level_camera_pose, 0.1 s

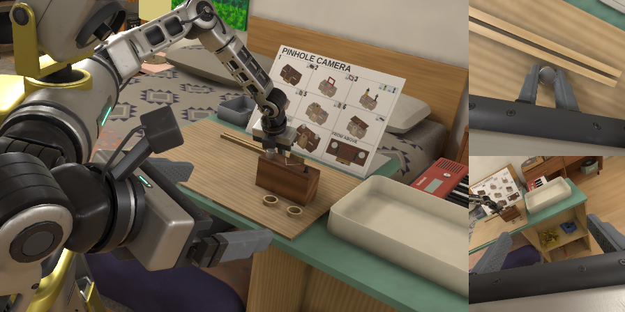R 8 274 445, 66 33 68, 67 15 -73, 110. L 178 659 1335, 18 93 33, 88 0 -48, 23. Base. Camera 684, 4 44 90, 100 -9 0
R502568361566533568567515427110 L544665584518593533588500452023 B500500500

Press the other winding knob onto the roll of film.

L544663584518593533588500452000
